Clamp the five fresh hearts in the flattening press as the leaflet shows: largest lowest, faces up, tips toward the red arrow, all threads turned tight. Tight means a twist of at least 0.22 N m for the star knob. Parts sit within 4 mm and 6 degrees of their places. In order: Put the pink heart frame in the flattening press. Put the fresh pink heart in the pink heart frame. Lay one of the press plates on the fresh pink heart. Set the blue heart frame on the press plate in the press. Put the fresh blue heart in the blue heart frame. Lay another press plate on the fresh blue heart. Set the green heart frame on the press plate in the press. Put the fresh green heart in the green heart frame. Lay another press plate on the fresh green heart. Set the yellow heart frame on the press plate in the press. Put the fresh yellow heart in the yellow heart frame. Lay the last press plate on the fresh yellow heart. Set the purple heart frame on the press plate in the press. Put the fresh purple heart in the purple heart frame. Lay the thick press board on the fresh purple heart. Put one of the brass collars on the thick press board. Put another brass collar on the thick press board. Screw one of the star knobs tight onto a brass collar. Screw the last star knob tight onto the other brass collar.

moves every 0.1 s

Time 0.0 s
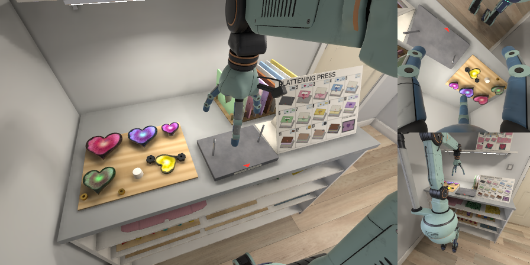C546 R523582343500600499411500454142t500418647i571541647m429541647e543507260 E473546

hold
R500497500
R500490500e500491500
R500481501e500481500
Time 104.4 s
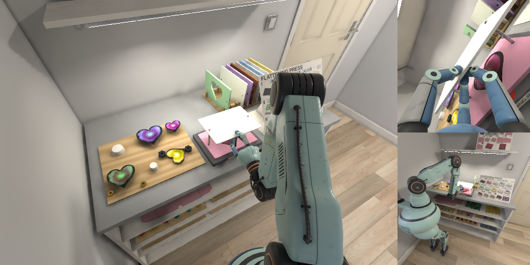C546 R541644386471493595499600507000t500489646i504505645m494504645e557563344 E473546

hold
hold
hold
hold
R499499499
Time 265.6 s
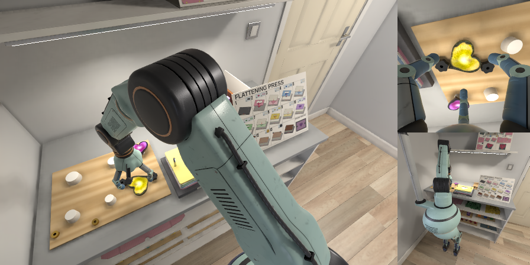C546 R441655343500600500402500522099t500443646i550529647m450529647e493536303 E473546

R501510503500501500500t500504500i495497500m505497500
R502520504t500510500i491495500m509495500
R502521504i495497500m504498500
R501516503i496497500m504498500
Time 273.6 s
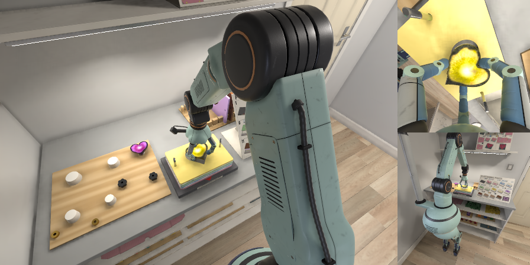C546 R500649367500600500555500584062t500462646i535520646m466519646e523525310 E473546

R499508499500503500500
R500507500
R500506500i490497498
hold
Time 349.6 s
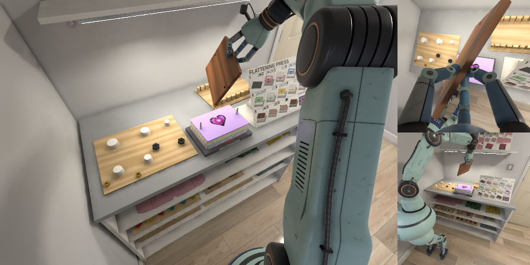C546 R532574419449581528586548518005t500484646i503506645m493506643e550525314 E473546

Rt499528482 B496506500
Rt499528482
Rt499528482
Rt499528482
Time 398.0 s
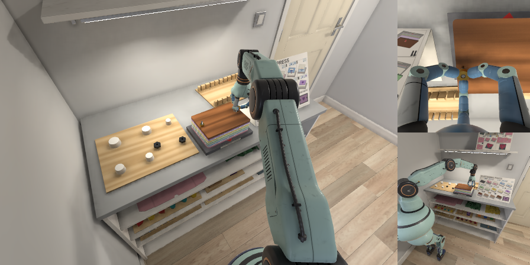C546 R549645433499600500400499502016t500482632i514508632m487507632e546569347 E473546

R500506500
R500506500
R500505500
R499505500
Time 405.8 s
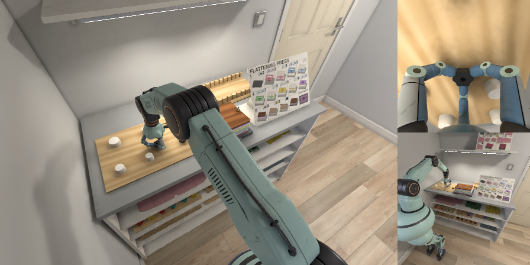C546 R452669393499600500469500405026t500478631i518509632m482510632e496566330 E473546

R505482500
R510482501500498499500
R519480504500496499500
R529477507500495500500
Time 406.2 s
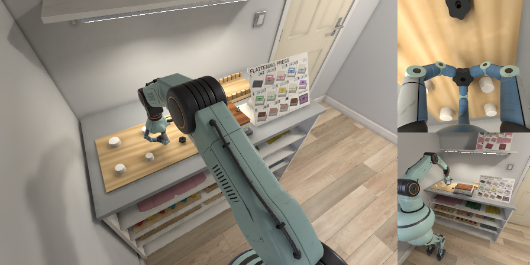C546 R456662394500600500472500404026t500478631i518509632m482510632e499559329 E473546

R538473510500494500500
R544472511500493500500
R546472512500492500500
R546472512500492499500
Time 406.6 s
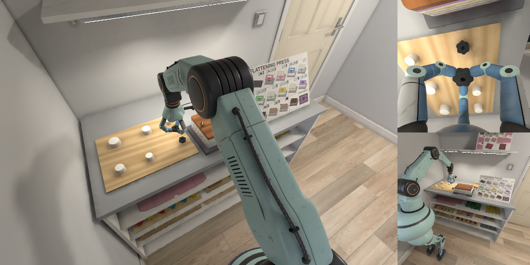C546 R477648399499600500483500401026t500478631i518509632m482510632e510549328 E473546

R547472511500492499500
R546472511500492499500
R546472511500493499500
R543475511499493499500
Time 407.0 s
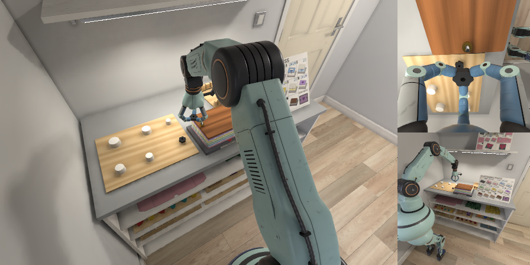C546 R497636404500600500495500400026t500478631i518509632m482510632e520541327 E473546

R531488508499495500500
R518501505500497500500
R507505502
hold
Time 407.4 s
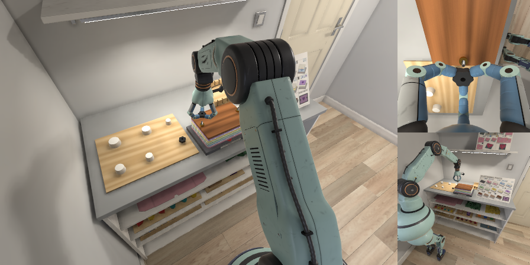C546 R505635406500600500499500400026t500478631i518509632m482510632e525540328 E473546

hold
hold
R500508500
R500516499
R500516499500500499500
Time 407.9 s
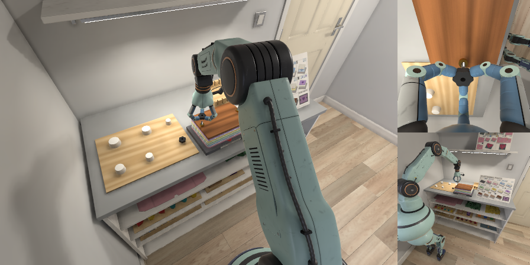C546 R505639406500600500499500400026t500478631i518509632m482510632e525541329 E473546

R500511500
hold
R500501500
hold
hold
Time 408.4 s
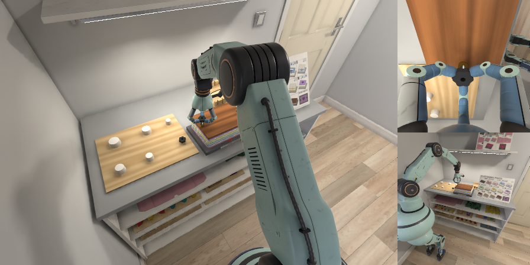C546 R505642406501600500499500400026t500478631i518509632m482510632e524542329 E473546

R500501500
R500503500
R500505500
R500505500
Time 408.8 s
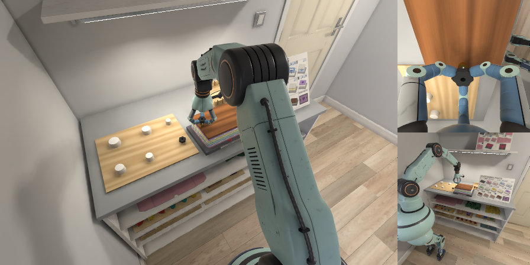C546 R505643406501600500499500400026t500478631i518509632m482510632e524543330 E473546

R500505500501499501500
R500505500
R500505500500500500500
R500506500
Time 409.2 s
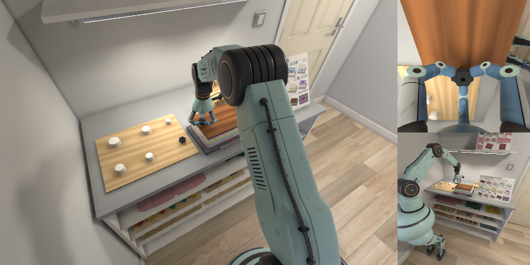C546 R504646406500600501500501400026t500478631i518509632m482510632e524543330 E473546

R500504500
R500500500
hold
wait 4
R500500500500504500500
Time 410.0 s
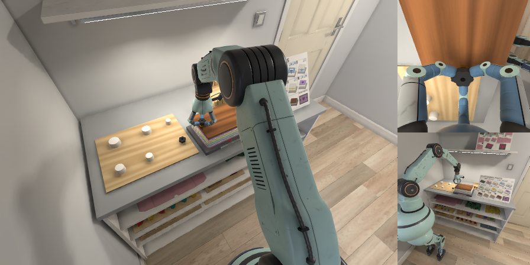C546 R505646406500600501500501400026t500478631i518509632m482510632e524544330 E473546

R500500500500523500500i489495494m510494494
R500500500500543501500
R500500500500553501500
R500500500500554501500
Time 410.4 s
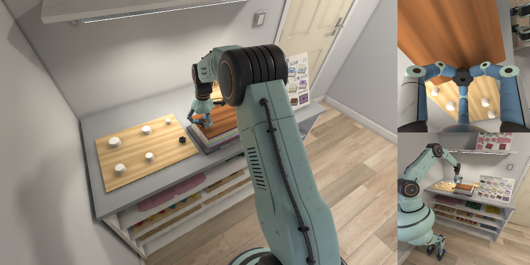C546 R504646406500600501448501415026t500478631i518509632m482510632e524543330 E473546

R500500500499555500500
R501500500499554500500
R501500500500554501500
R501500500500555501500
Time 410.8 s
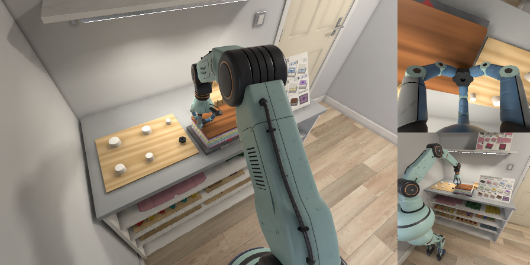C546 R504646406500600501402500481026t500478631i517509632m482510632e524544330 E473546

R501500500500555501500
R501500499500555501500
R501500499500555501500
R501500499499554501500
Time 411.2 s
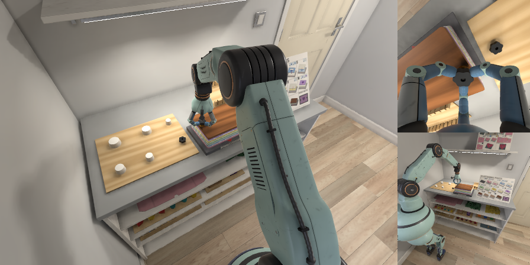C546 R504646406500600501421499561026t500478631i517509632m482510632e524544330 E473546

R501500499499554501500
R501500499500555501500
R501500498500555500500
R501500498500554500500
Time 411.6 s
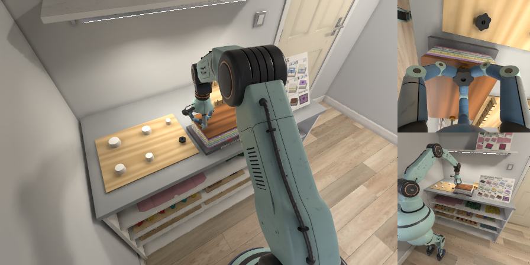C546 R504646406500600501491499600026t500478631i518510632m482511632e524544330 E473546

R501501498500554501500
R501500498500554501500
R500500498500555501500
R500501498500555501500
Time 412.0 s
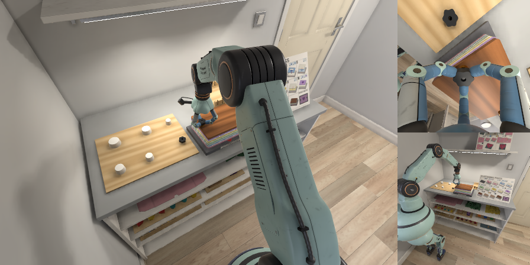C546 R504646406500600501568499574026t500478631i518509632m482511632e524544330 E473546

R500500498500554501500
R500500498500554501500
R500501499500555501500
R500500499500555501500
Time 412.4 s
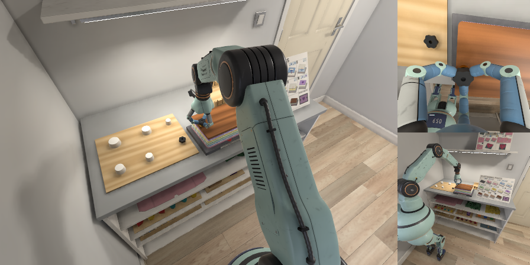C546 R505646406500600501600500500026t500478631i518509632m482510632e524544330 E473546

R499500499499555501500
R499501499499555501500
R499500499500554500500t500505498i488496493m509493494
R499500499500550500500
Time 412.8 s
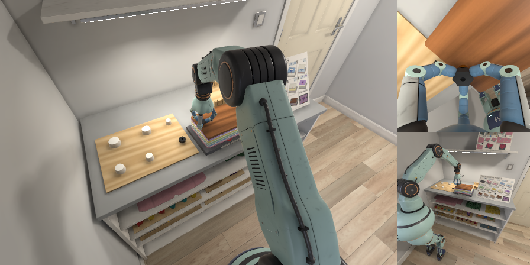C546 R505646406500600500567500426026t500478631i518509632m482510632e524544331 E473546

R499501500500532500500
R500500500500511500500
hold
hold
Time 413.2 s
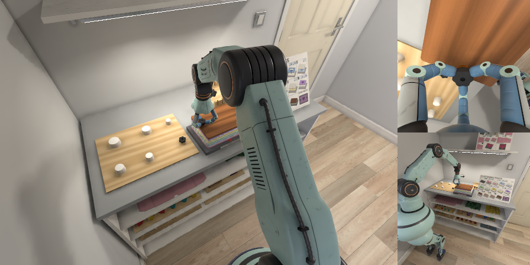C546 R505646406500600500544500410026t500477632i518509632m482509632e524544330 E473546

Rt500504498i491497495m507495495
Rt500502500i497499499m503498499
Rt500499500i501500500m499500500
Rt500497500i503502500m498502500
R499501500t500495500i504502500m496502500
Rt500492501i507505500m493505500
Rt500496500
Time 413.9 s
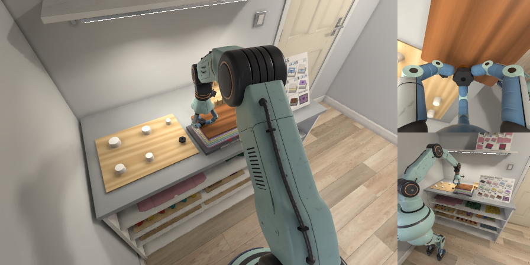C546 R504646406500600500544500410036t500472632i522511632m478512632e524544331 E473546

Rt500498500i504503500m497503500
R500500500500497500500
R500500500500479500500
R500500500500459500500
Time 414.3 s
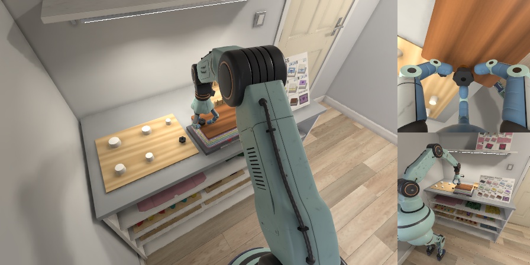C546 R504646406500600500556500417043t500470632i526514632m474515632e524544331 E473546

R501500500500450500500
R501500500500448500500
R500500500500449500500
R500500500501449500500
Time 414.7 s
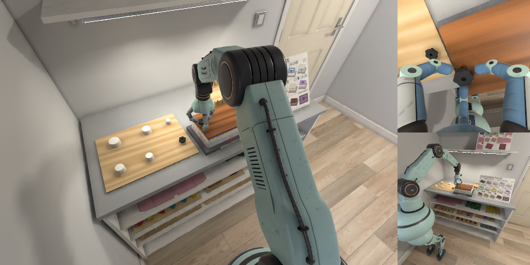C546 R505646406500600500598500480043t500470632i526514632m474515632e524544331 E473546

R500500500501449499500
R500500500500449499500
R500500500500449500500
R500500500500449500500
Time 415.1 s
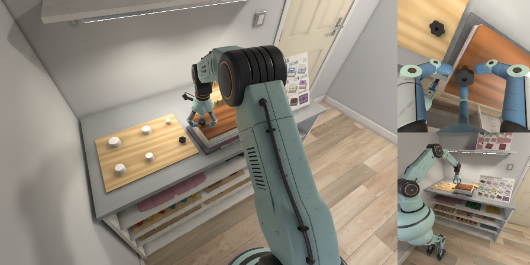C546 R505646406500600500584500555043t500470632i526514632m474515632e524544331 E473546

R500500500500448499500
R500500500500449499500
R500500500500449500500
R500500500500449500500
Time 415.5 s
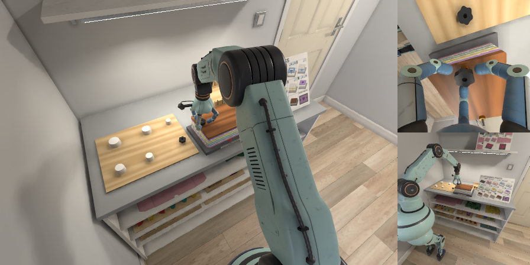C546 R505646406500600500521500598043t500470632i526514632m474515632e524544331 E473546

R500500500500448500500
R500500500500448499500
R500500500500449499500
R500500500500449500500
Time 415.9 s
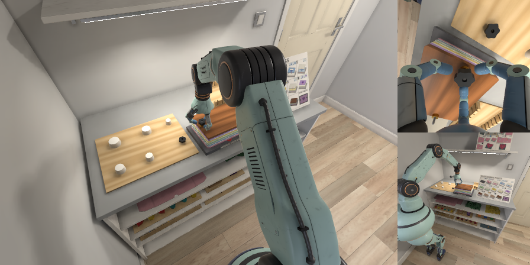C546 R505646406500600500453500588043t500470632i526514632m474515632e524544331 E473546

R500500500500449500500
R500500500500449499500
R500500500500449499500
R500500500500449500500
